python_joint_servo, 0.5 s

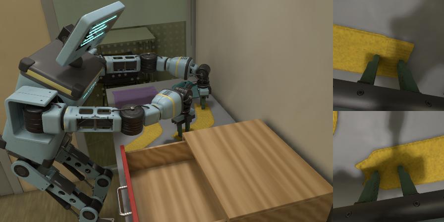R joints 111 -8 -85 50 78 -88 105, 582 68 14, 0 0 -100, 73 69 0, 36. L joints 116 29 -93 41 -89 82 -160, 681 351 14, 0 1 -100, -13 99 1, 36. Torso joints 344. Base. Camera 637 -1071 793, -10 86 -50, 99 9 -5
right.servo_j([1.935, -0.140, -1.490, 0.875, 1.360, -1.535, 1.828])
right.gripper.move(0.036)
left.servo_j([2.017, 0.504, -1.631, 0.722, -1.555, 1.437, -2.790])
left.gripper.move(0.036)
torso.move(0.344)
base.move(0.000, 0.000, 0.000)

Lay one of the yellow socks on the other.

right.servo_j([1.929, -0.182, -1.488, 0.788, 1.359, -1.517, 1.791])
right.gripper.move(0.018)
left.servo_j([2.007, 0.481, -1.632, 0.703, -1.555, 1.433, -2.791])
left.gripper.move(0.023)
